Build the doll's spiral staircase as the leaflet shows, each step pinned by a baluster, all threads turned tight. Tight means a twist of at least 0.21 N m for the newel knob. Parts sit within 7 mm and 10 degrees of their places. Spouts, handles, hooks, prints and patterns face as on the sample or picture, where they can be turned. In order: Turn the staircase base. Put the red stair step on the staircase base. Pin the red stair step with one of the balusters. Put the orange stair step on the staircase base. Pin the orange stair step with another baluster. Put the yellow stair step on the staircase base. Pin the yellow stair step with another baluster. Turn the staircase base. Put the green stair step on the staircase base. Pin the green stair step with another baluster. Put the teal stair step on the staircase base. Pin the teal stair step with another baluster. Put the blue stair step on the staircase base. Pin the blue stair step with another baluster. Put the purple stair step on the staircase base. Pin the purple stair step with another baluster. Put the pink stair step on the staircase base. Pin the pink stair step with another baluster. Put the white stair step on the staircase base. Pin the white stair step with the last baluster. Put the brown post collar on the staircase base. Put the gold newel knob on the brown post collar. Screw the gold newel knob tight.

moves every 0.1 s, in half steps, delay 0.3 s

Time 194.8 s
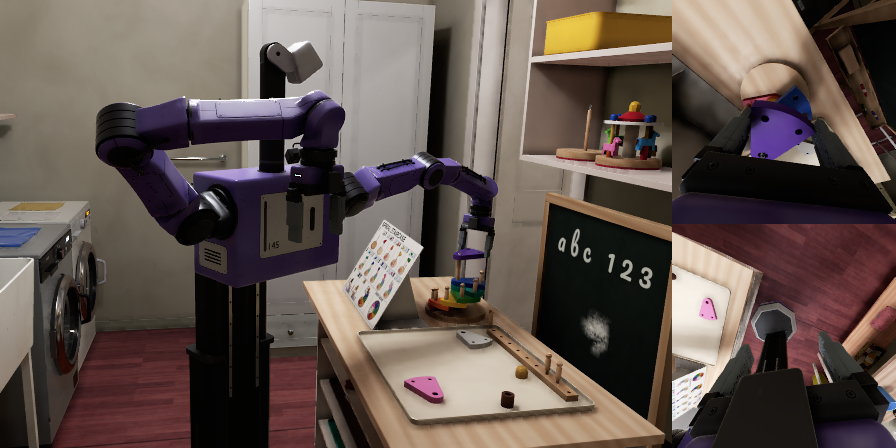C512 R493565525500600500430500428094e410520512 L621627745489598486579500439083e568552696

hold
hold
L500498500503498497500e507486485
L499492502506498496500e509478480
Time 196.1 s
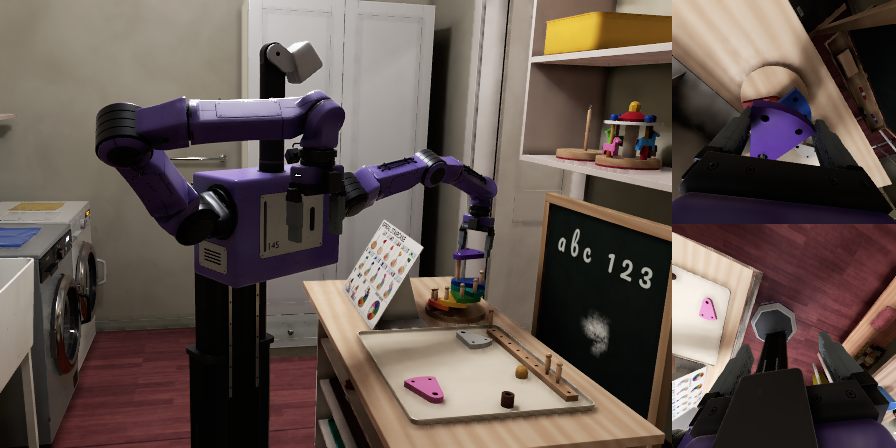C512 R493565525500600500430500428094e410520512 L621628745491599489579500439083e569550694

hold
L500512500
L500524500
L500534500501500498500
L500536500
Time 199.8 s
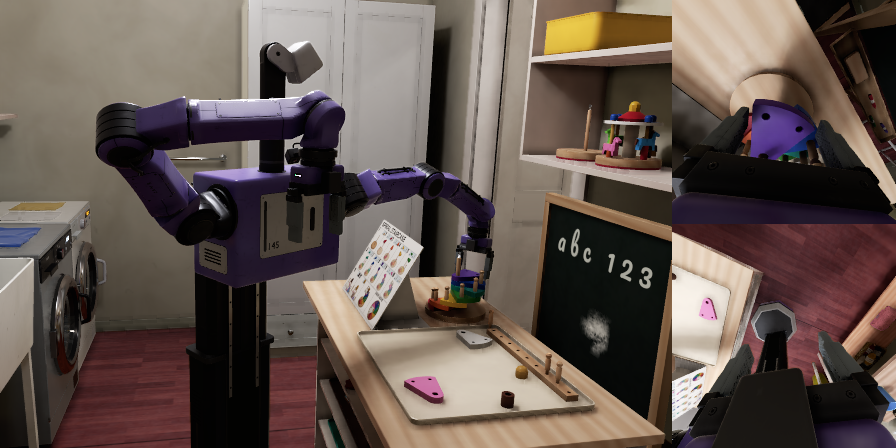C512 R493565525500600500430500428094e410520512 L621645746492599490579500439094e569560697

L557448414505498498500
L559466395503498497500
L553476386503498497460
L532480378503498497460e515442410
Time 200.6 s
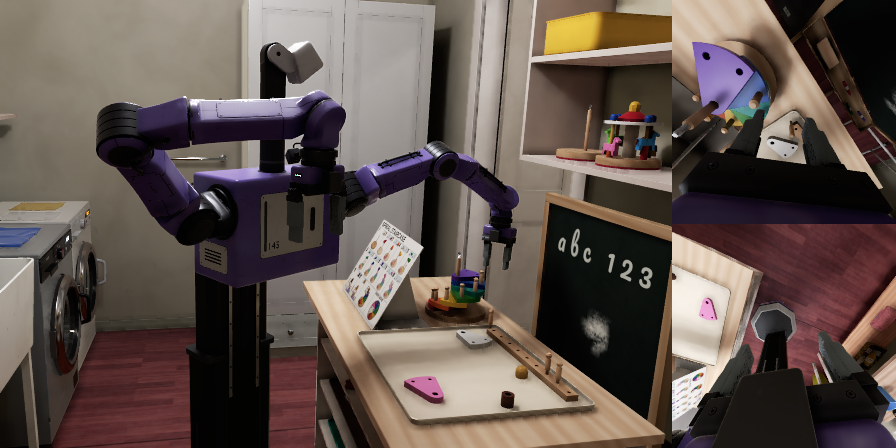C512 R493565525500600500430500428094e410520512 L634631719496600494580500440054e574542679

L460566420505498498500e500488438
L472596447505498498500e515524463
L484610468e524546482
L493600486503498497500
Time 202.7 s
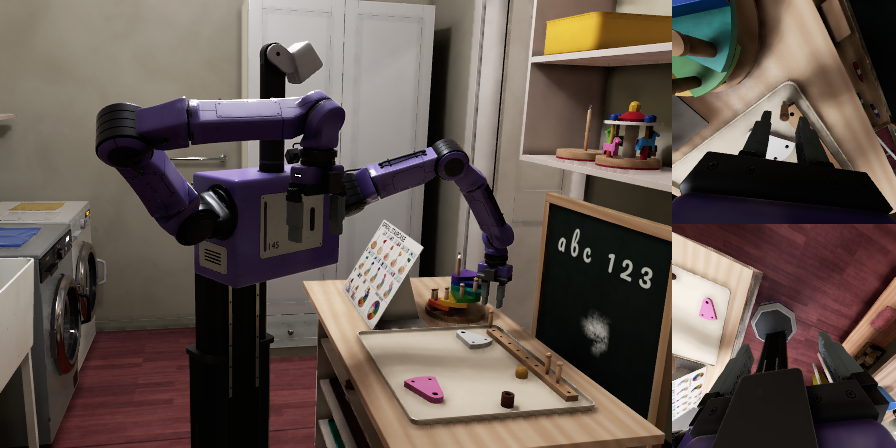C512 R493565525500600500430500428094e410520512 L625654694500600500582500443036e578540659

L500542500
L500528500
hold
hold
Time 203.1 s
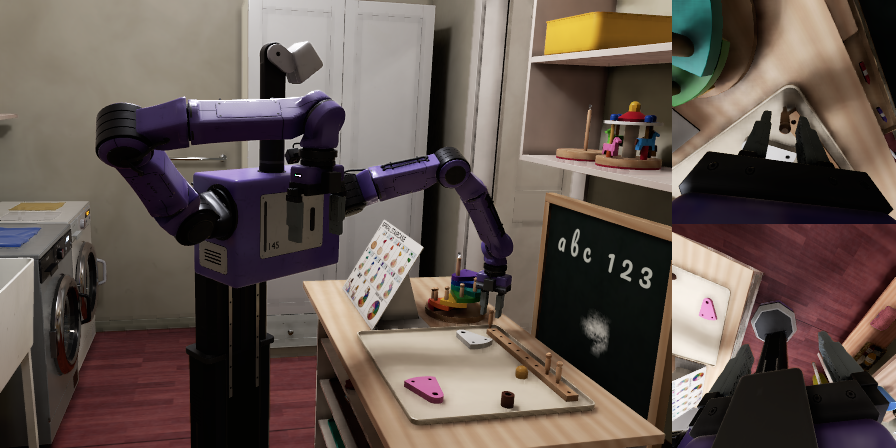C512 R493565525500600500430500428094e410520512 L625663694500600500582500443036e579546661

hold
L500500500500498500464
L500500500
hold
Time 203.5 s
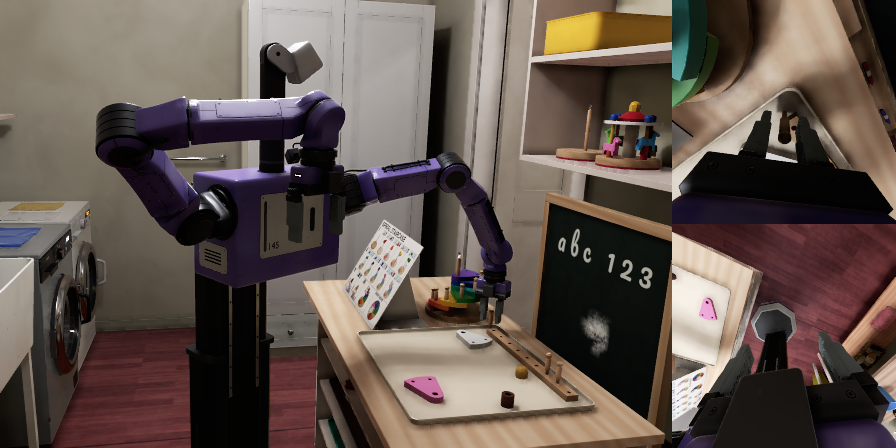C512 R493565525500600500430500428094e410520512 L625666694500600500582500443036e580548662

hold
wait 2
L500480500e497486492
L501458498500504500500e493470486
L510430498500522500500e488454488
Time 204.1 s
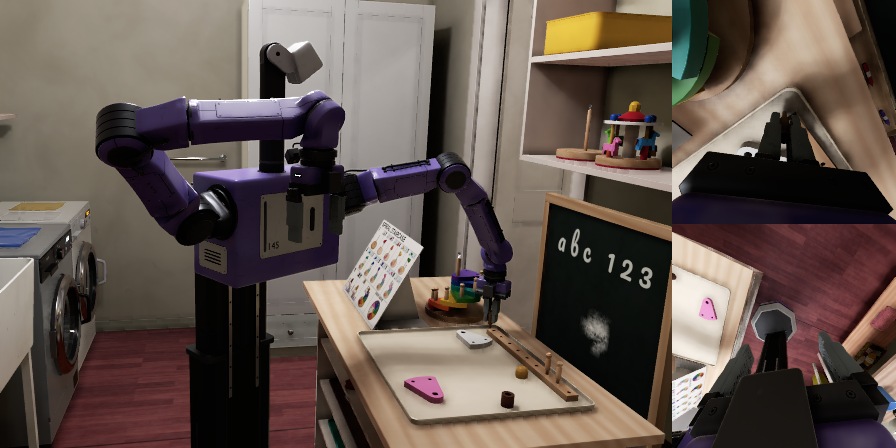C512 R493565525500600500430500428094e410520512 L625666694500600500582500443014e580548662

L522412495499544502500e485450493
L546398495499564502500e485456500
L566394491499572502500e485464513
L581394491499578502500e486476535
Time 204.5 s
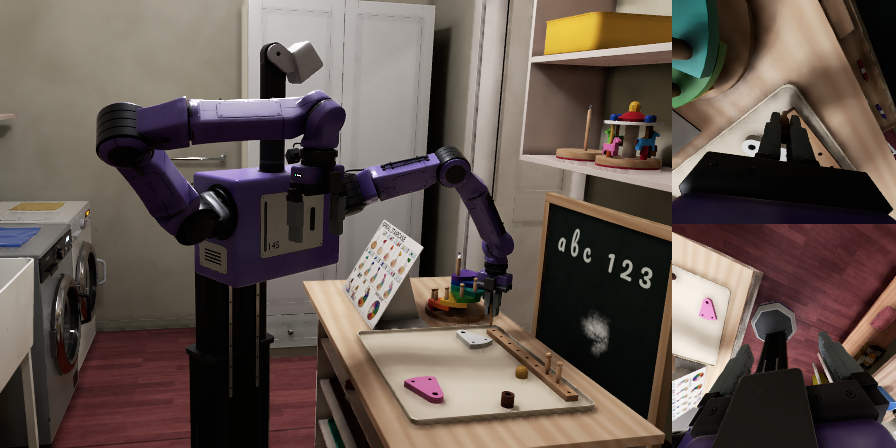C512 R493565525500600500430500428094e410520512 L626659694500600500578500438014e579544660

L586396489499578502500e488486554
L580402493499572502500e492500560
L571414493500562500500e497512554
L553434496500546500500e498518543
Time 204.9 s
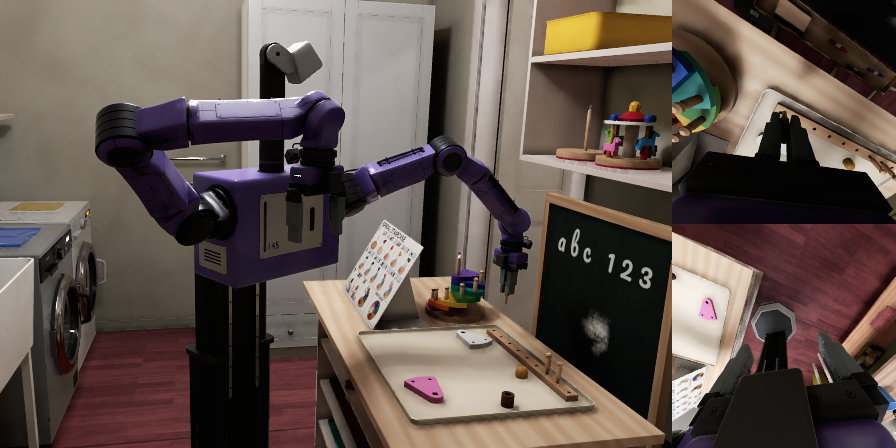C512 R493565525500600500430500428094e410520512 L638640692499600500545500411014e576537662

L539454496500532500500e497518530
L521476498500518500500e501512518
Le500506509
hold
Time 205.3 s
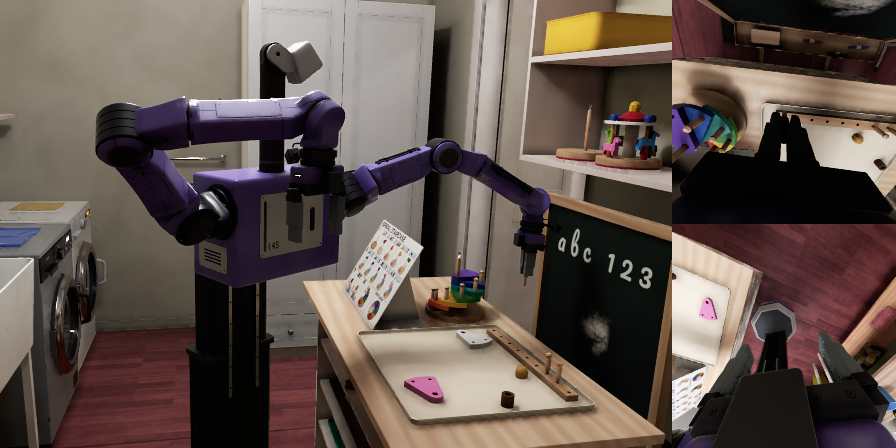C512 R493565525500600500430500428094e410520512 L649626691498600500511500401014e575538671

hold
hold
hold
L500498500
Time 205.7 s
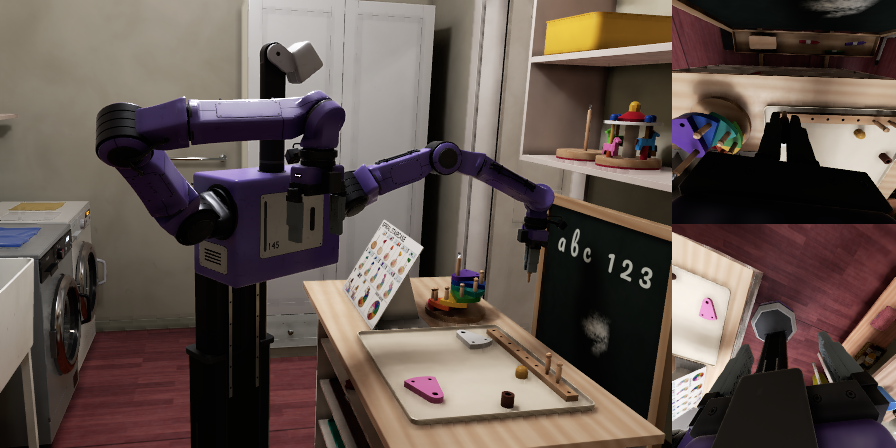C512 R493565525500600500430500428094e410520512 L651624691498600500505500400014e575540674

B500500504
B500500517
L499500502 B500500536
R501500503 B500500554
R503498506 L501504507 B500500564
L499502506 B500500565
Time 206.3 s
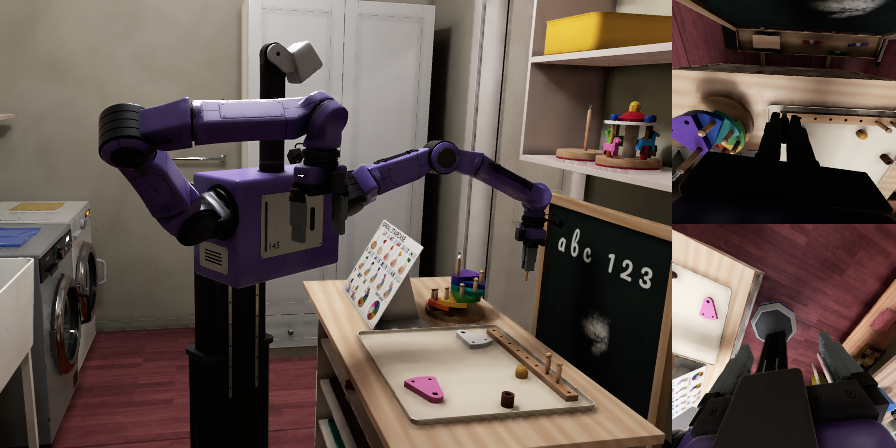C512 R495565526500600500432500426094e412520511 L649624696498600501508501400014e574540675

B500500559
B500500547
L499496494 B500500531
hold
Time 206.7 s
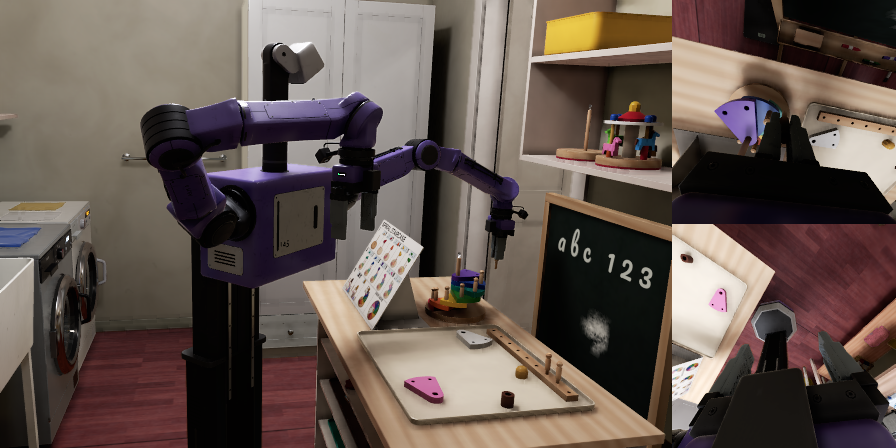C512 R512565535500600500446500416094e432519506 L633625730498600500526500403014e564540695

R498502496 L502500494
R498502496
hold
L500498500
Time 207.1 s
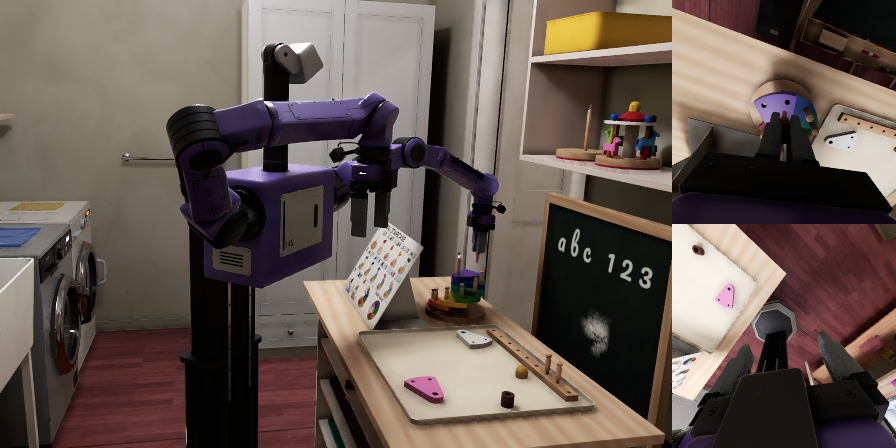C512 R519564540500600500453500412094e443519504 L624624743498600499533500406014e556540706

hold
hold
hold
hold
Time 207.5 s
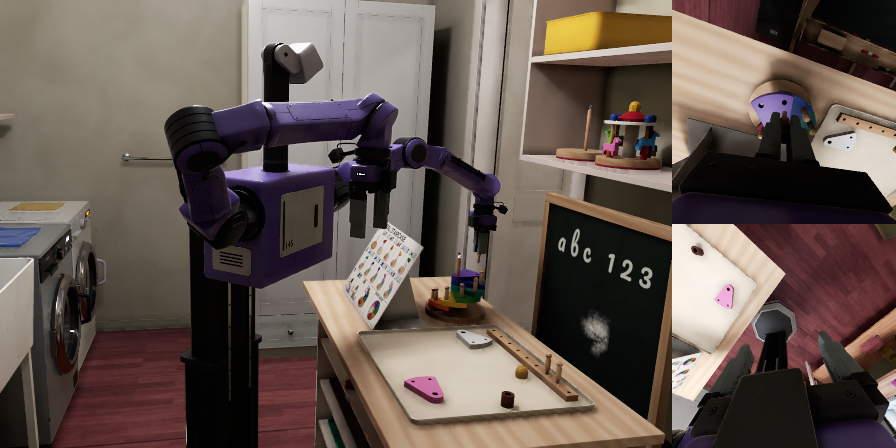C512 R518565539500600500453500412094e443520504 L625624742498600500533500405014e557540705

hold
hold
L500512500
L500524500
L499536502
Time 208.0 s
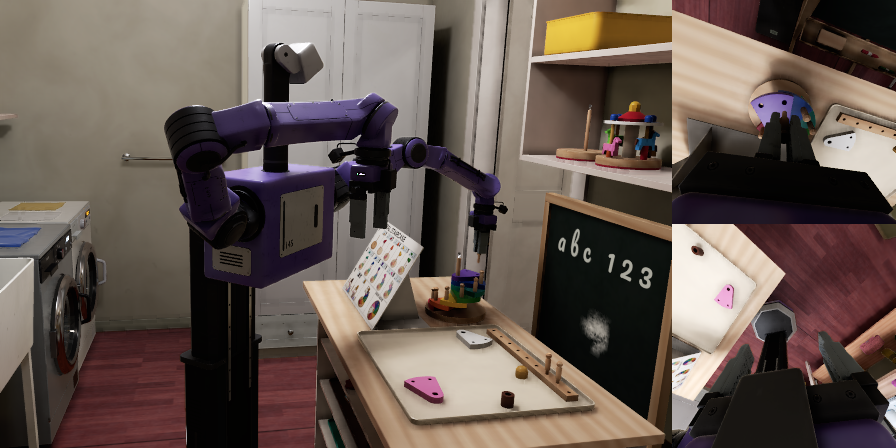C512 R518565539500600500453500412094e443520504 L625624742498600500533500405014e557540705

L500538503
L502538501e501524511
L502536501e501524511
L500534500e501520508
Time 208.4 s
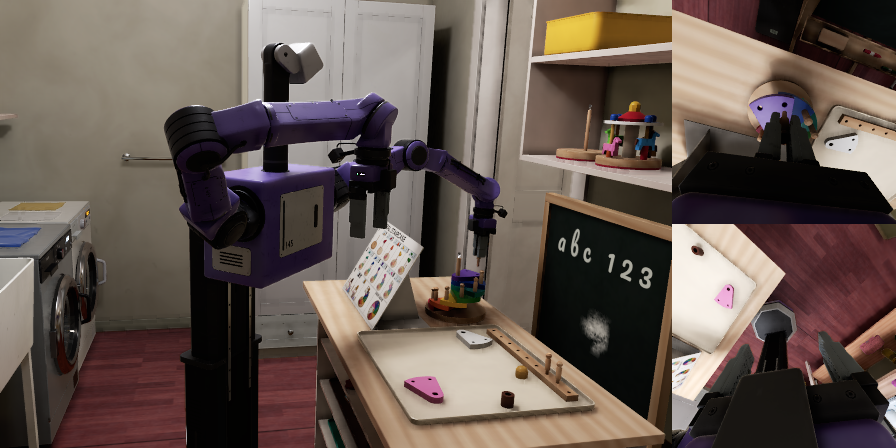C512 R518565539500600500453500412094e443520504 L625628742498600500532500405014e557541705

L500528500e503516503
Le503510500
L500506497
hold
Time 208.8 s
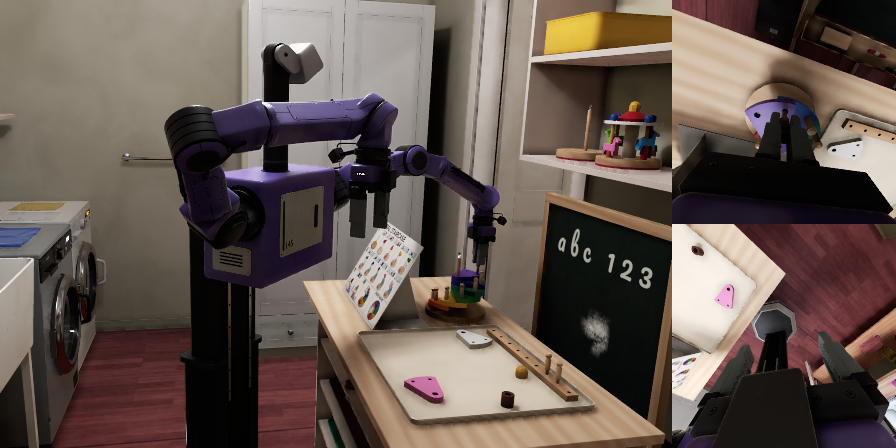C512 R518565539500600500453500412094e443520504 L625635743498600500533500405014e558546707

L500504497
L501512498
L500522500
L500532500
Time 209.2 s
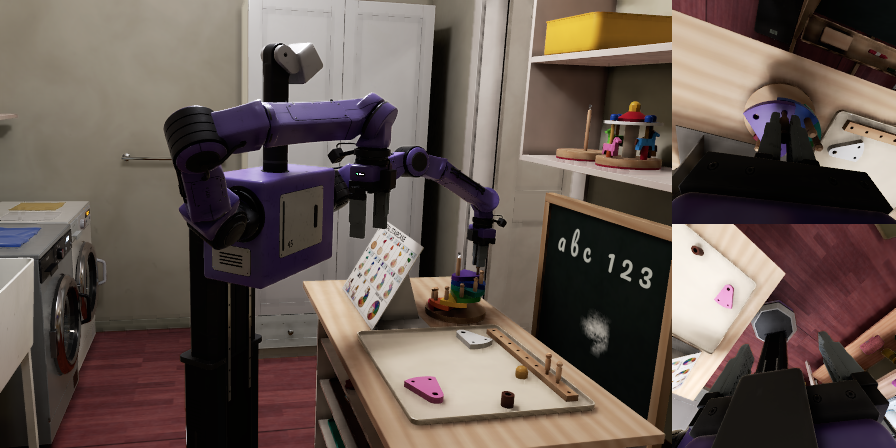C512 R518565539500600500453500412094e443520504 L625636742498600500532501405014e558547707

L500538500
L500538500
L500534500
L500526500500500500500
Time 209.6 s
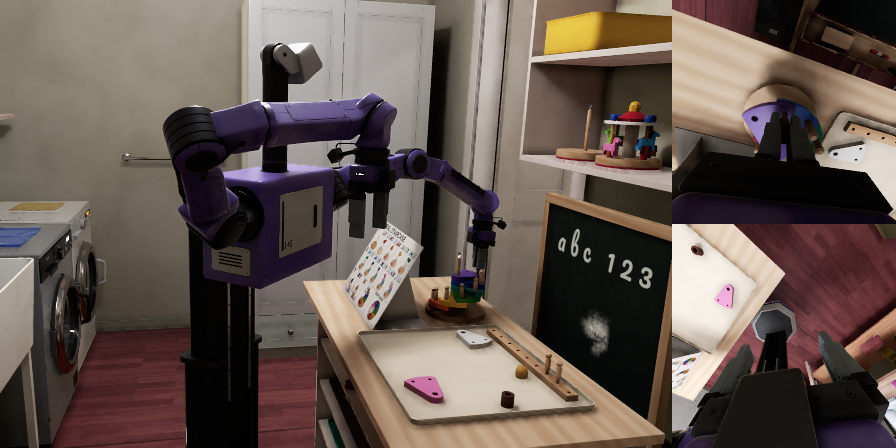C512 R518565539500600500453500412094e443520504 L625638742498600500532501405014e559548707

hold
hold
hold
hold
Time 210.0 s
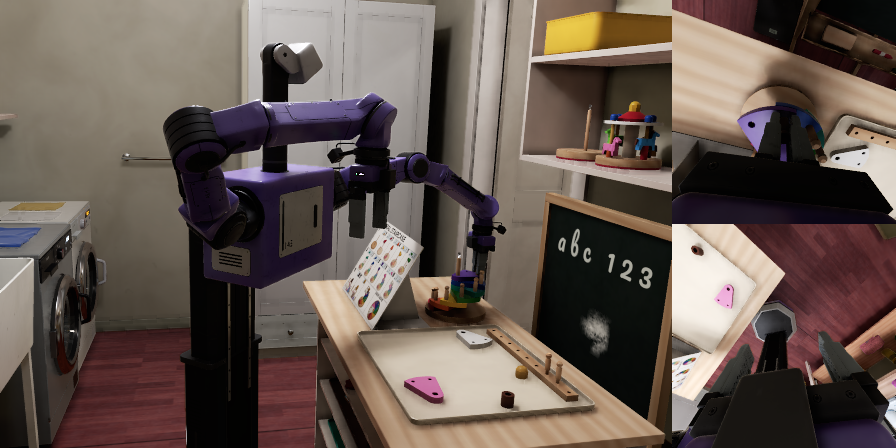C512 R518565539500600500453500412094e443520504 L625642742499600500532501405014e559551707

L499508502
L499502502
hold
L500502500499500502512
hold
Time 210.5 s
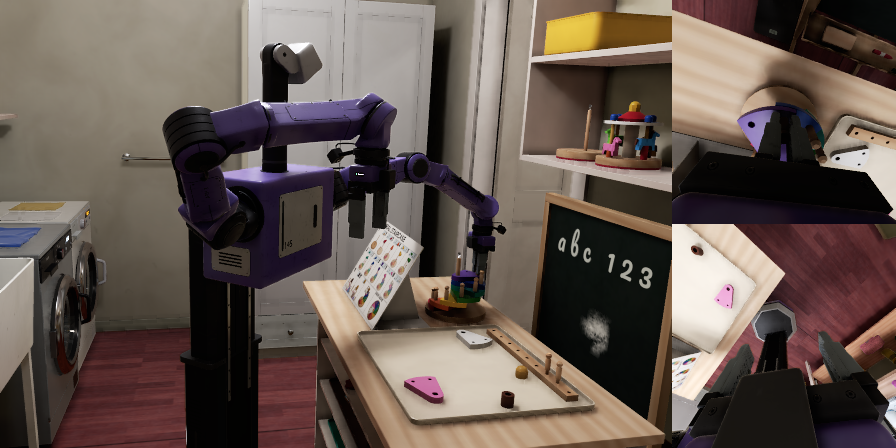C512 R518565539500600500453500412094e443520504 L625642742499600500532501405014e559551707

hold
hold
L498496499
L498484499
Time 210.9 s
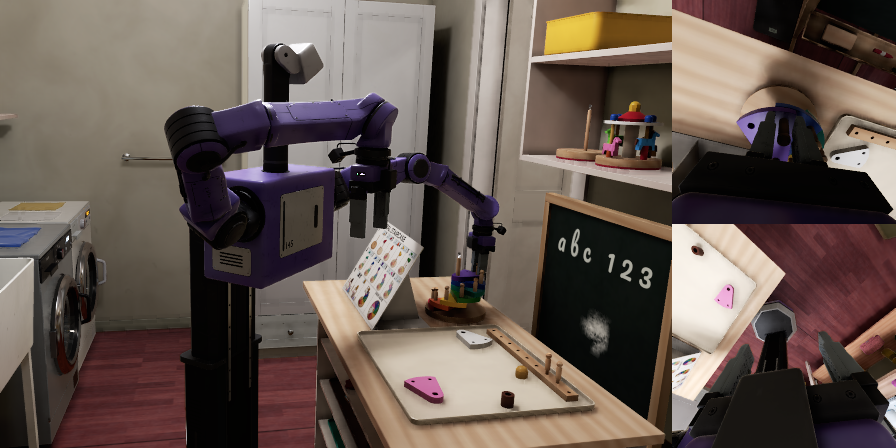C512 R518565539500600500453500412094e443520504 L625642742498600500532500405026e559551707

L500470500
L500452500
L500442500
L497444500
L497456500
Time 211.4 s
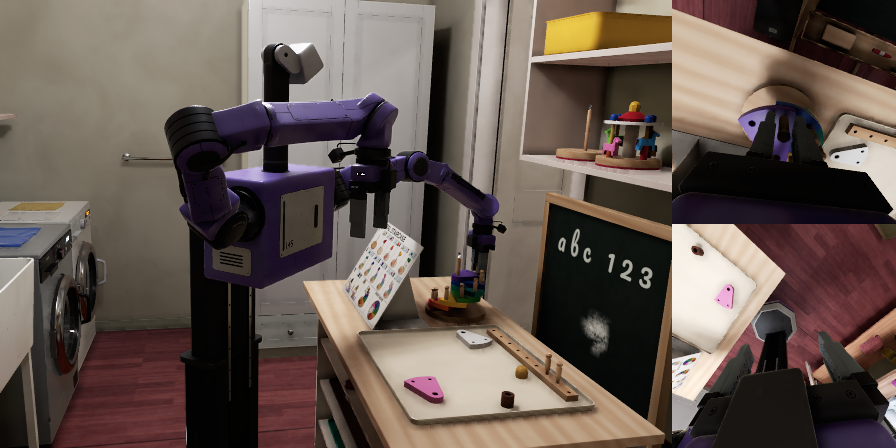C512 R518565539500600500453500412094e443520504 L625640742498600500532500405026e559550707

L500474500
L500490500502500501500
hold
hold
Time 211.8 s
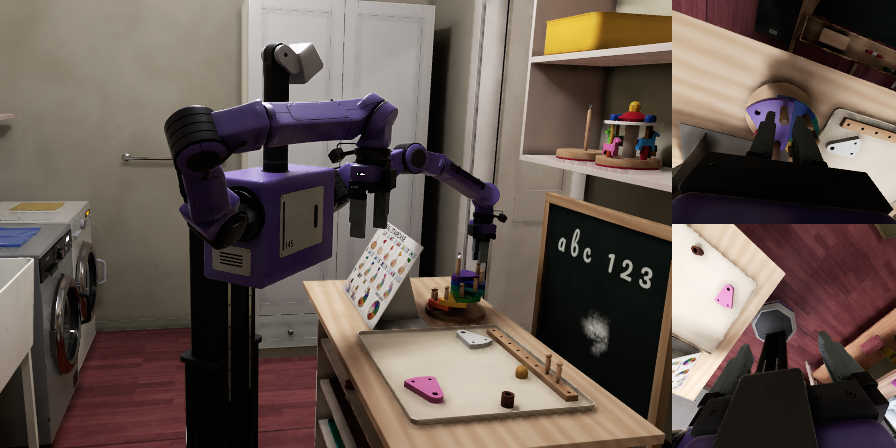C512 R518565539500600500453500412094e443520504 L625631742498600500533500405026e557544707

hold
hold
Le490502515
Le480508533
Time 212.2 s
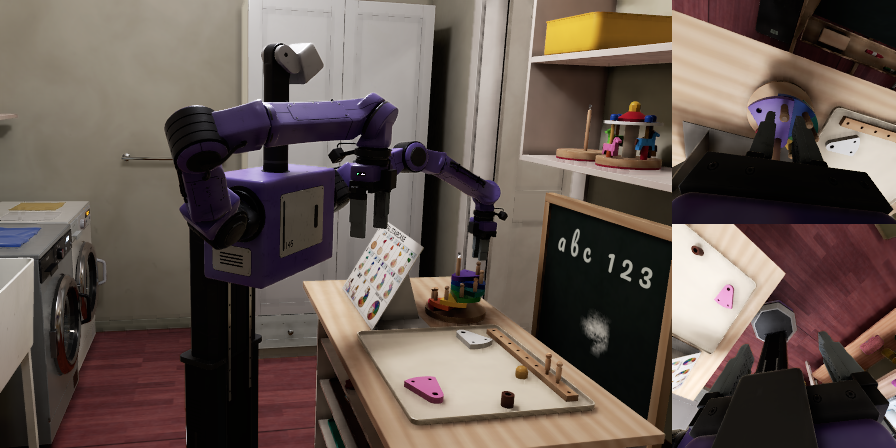C512 R518565539500600500453500412094e443520504 L625630742498600500533501405026e557543707

Le472516547
Le471522549
Le472526545
Le473532543
Le474536539
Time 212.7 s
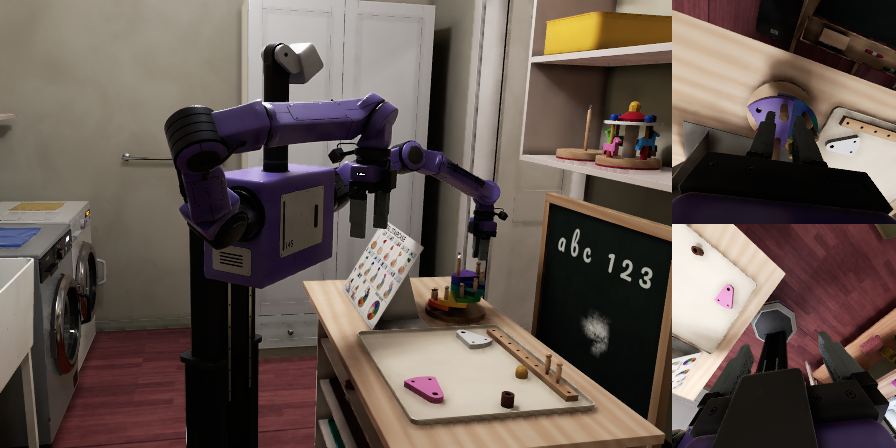C512 R518565539500600500453500412094e443520504 L625630742498600500532501405026e554544711

L501500498e477542536
Le478544531
Le482546527
Le485542521
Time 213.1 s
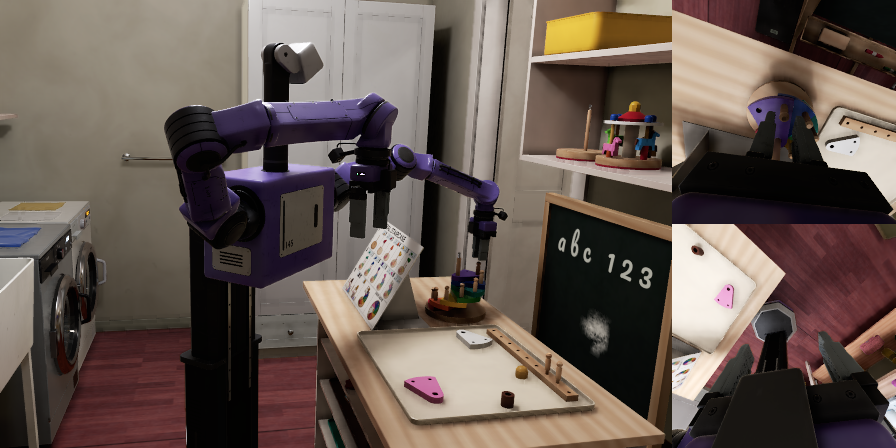C512 R518565539500600500453500412094e443520504 L625630742498600500533501405026e550549719

Le487536515
Le490530512
hold
Le492520506
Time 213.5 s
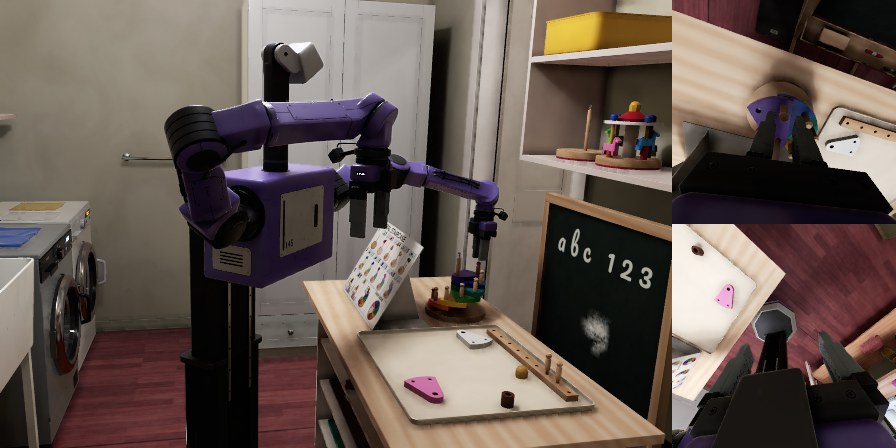C512 R518565539500600500453500412094e443520504 L625630742498600500533501405026e546557724

Re502500501 L500498500e496520505
Le496522507
hold
Re500500500 Le496516505
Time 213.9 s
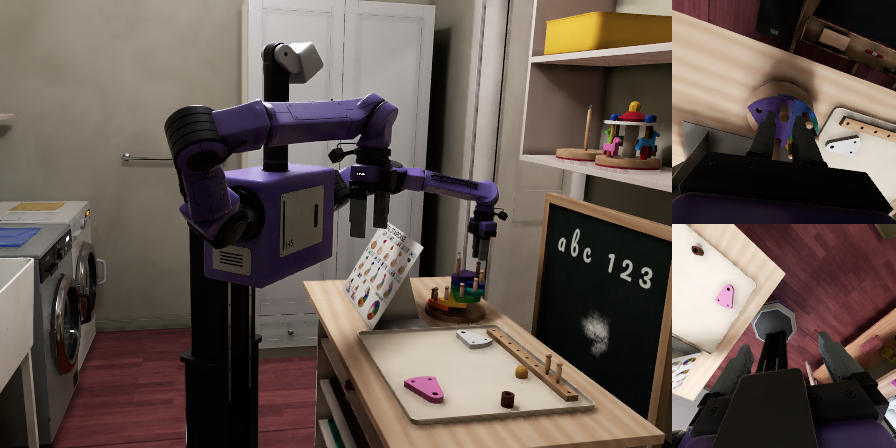C512 R518565539500600500453500412094e443519504 L625630742498600500533501405026e545561725

hold
hold
hold
hold
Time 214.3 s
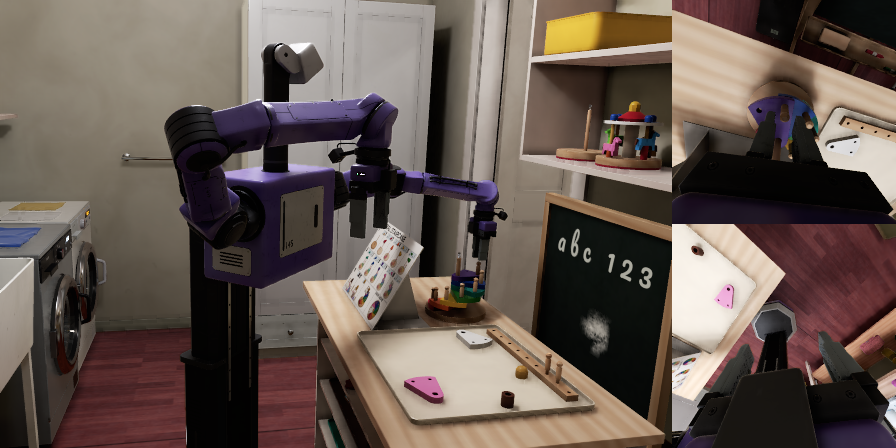C512 R518565539500600500453500412094e443520504 L625630742498600500533501405026e545564726

hold
L491502479500494500500
L481508457499486502500
L465514425499474502500
L451520400497464503500
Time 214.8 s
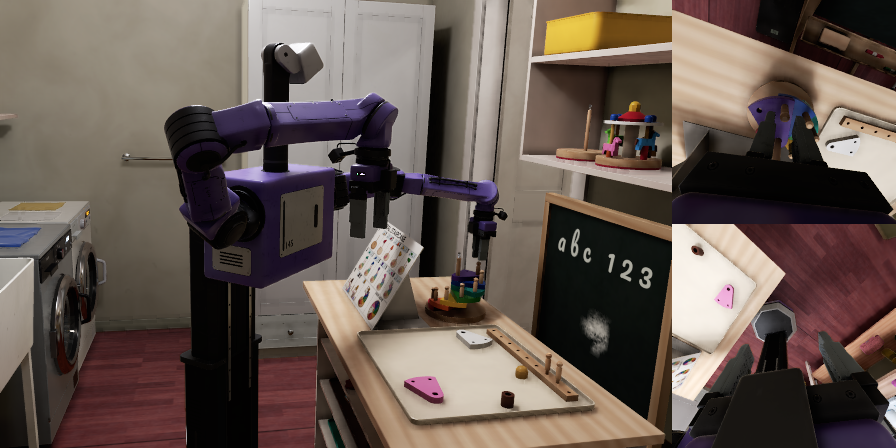C512 R518565539500600500453500412094e443520504 L625630743498600500533501405026e544565726

L440524374497454503500
L434526359496450505500
L431528351496448505500e470504519
L429528346493446505500e481500513
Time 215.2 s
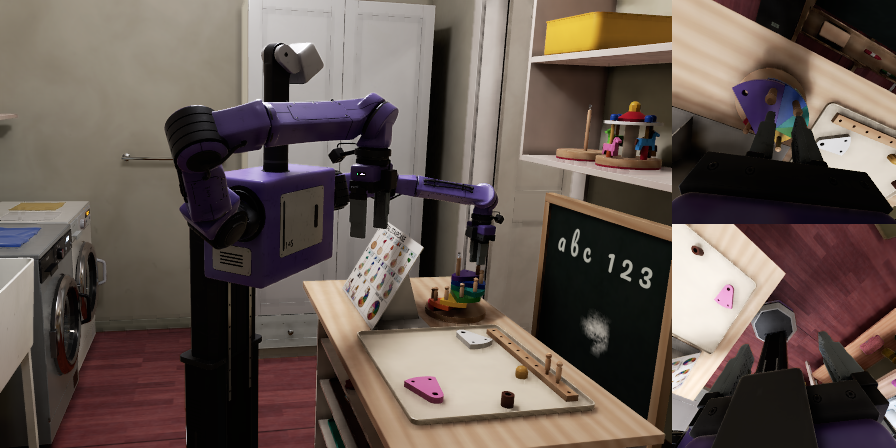C512 R518565539500600500453500412094e443520504 L620632732497600500544501410026e539566730

L429530346493446505500e489498506
L428530348493446505500e502498501
L429530349493446505500
L431530348495446503540
